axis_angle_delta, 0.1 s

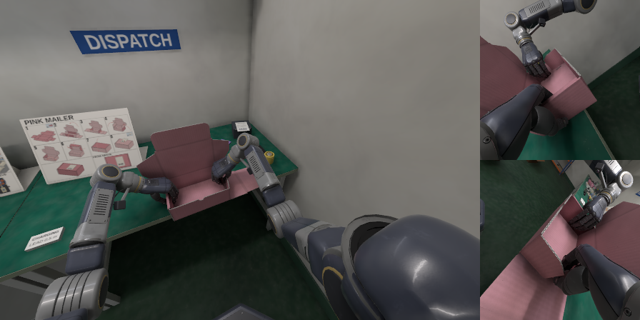R 602 -162 824, 21 0 -98, 0 100 0, 0, tips 14 39 124, 20 51 124, 5 53 125, -12 53 121, -27 54 109. L 584 67 826, 0 -14 -99, 1 99 -14, 5, tips 16 -36 125, 21 -56 126, 5 -56 126, -13 -56 122, -27 -60 109. Base. Camera 112 -35 1387, 69 -31 -65, -41 -91 0

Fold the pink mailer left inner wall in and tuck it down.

right position: 0.0 -0.1 -0.1; rotation: 0.16 0.68 -0.72 0.2; thumb: 0.1 0.8 -0.3; index: 0.0 -0.7 -0.4; middle: 0.0 -0.1 0.0; ring: 0.0 -0.1 0.0; little: 0.0 -0.1 0.0
left position: 0.0 0.1 -0.1; rotation: 0.27 0.73 0.63 0.3; gripper: 0.0; thumb: 0.0 -0.4 -0.1; index: 0.0 0.3 -0.1; middle: 0.0 0.2 0.0; ring: 0.0 0.1 0.0; little: 0.0 0.0 0.0
base: 0.0 0.0 0.0
